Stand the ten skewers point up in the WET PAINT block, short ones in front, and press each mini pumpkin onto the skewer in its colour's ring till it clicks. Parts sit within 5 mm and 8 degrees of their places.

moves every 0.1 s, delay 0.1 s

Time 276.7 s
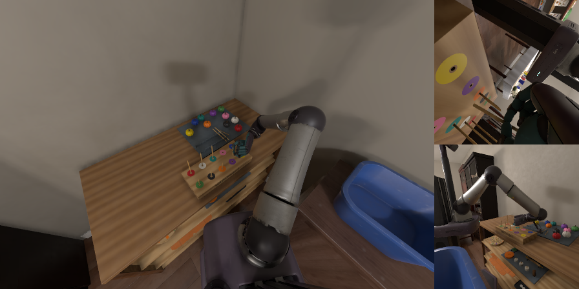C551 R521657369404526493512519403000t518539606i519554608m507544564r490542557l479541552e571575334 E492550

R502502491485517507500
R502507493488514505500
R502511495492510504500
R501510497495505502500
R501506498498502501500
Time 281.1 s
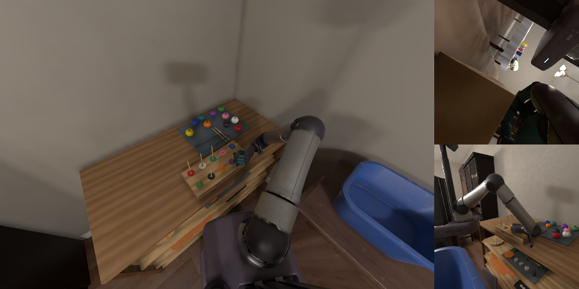C551 R522672366403522507494505400000t518538606i519553608m507544564r490542557l479541552e576585337 E492550

hold
hold
Rt500503499
Rt500501500i500499500
Rt500499500i500501500
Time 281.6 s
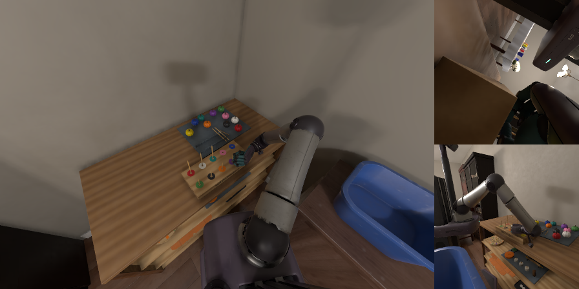C551 R522672366403524507494505400000t518538607i519553608m507544564r490542557l479541552e576585337 E492550

Rt500496500i500503500
Rt500494500i500506499
Rt500494500i499508500m500499504r500499504l500498502
Rm500499507l501498503
Rm500499507l501498503
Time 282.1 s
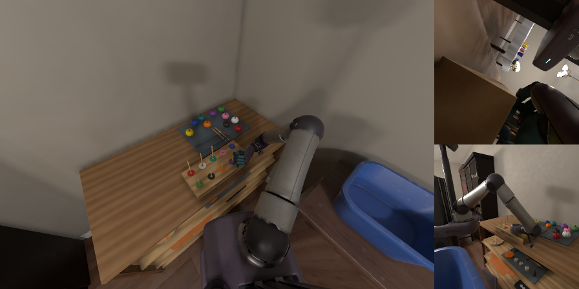C551 R522672366403524507494505400005t518532607i519561608m507543568r490541560l479539554e576585337 E492550

Rm500500506r500500502l500500504
Rr500500502
Rr500500502l500500503
Rr500500502
Rr500500502
Rl500500501
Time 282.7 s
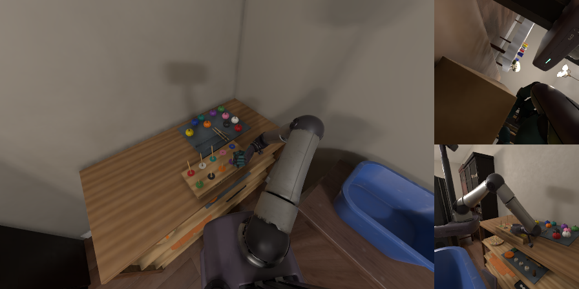C551 R522672366403524507494505400006t518531607i518562608m507543574r490541565l479539559e576585337 E492550

Rr500499502
R502496498
R507490496501498499500e503492495
R512482492504494497500e501482491
R517477487508489493500
R518471483512483490500t500502499i500498499
R517465481515479487500t500504498i500496498m500500498r500501498l500501498
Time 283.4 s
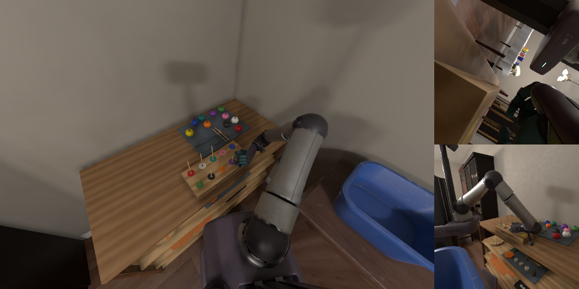C551 R525667364404528502501510401006t518531607i518562608m507543574r490540566l479539560e575577334 E492550

R514460483517475485500t500501500i500499500m500500501r499500500l501500500
R511459487518474484500t500503499i500498499m500500499r500500498l501500499
R507461492518473483500t500501501i500500501m500500502r500500501l500500501
R504465497518473483500t500501500i500498500m499500500
R501469503518473483500t500499501i500501501m500500501l500500501e469467479
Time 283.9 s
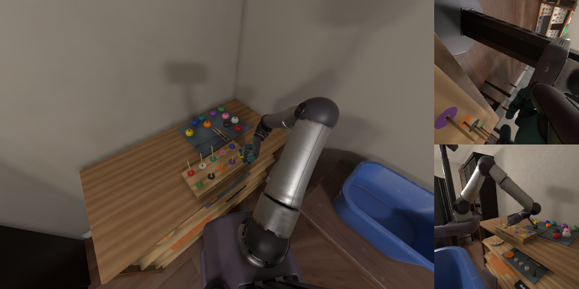C551 R531653357415549480537529412001t518535606i518560607m507543574r490540565l479539559e563557324 E492550

R498473508518473483500t500501499i500498499m500500499r500500499l500500499
R496478514518474484500t499500500i500500501m500500501r500499500l501500500
R494482520518474484500r500500501
R492487525519474484500r500500501l500500501
R490491530519473483500
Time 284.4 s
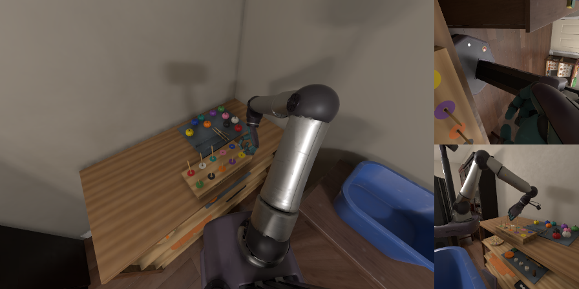C551 R531645362439572468572535440001t517535606i518559608m506543574r490540566l479539559e552548319 E492550

R487495534519473483500i500500499
R484499539519474483500
R482504543519474484500e474505511
R479509546519474484500e474509515
R477514549519474484500
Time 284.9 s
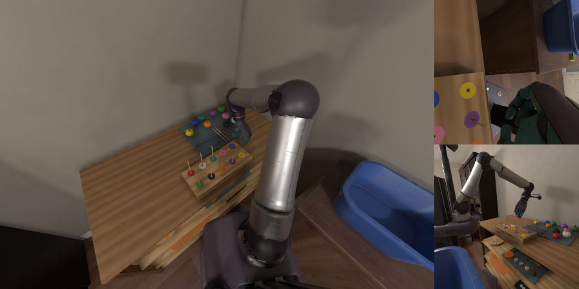C551 R527645377469591472594526479001t517535606i518559608m506543575r490540566l478539560e541548321 E492550

R474518552519474484500
R471522554519474484500
R468527556519474483500
R466531557519474483500
R464535557519474484500e458536526
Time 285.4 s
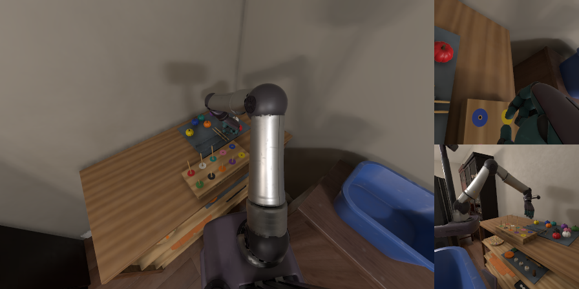C551 R517653399497599490598505519001t517535606i518559608m506543575r490540566l478539560e526557329 E492550

R463539556519474484500e458541525
R463542555519474484500
R464543552518475485500
R468540548517477486500
R474537539514481489500
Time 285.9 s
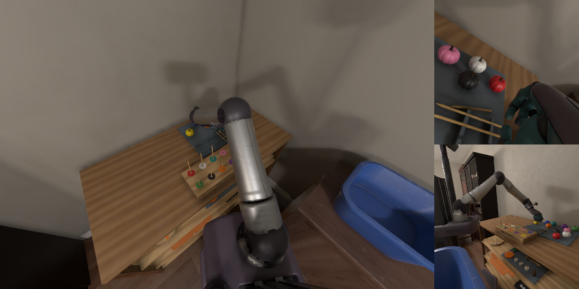C551 R503668422518597517584476549001t517535606i518559608m506543575r490540566l478539560e510574338 E492550

R482534528511486492500
R489527517507491495500
R496517508
hold
hold
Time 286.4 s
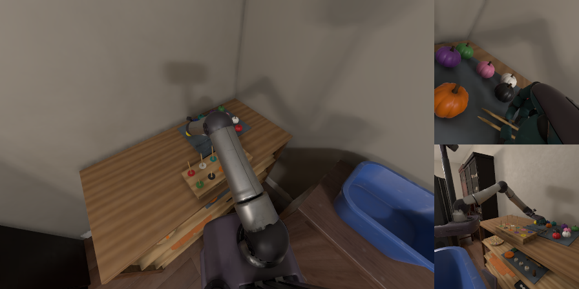C551 R497679432523592531572462558001t517535606i518559608m506543575r490540566l478539560e503584340 E492550

R501501499
hold
R501501499
R503505501500500501500
R505511503
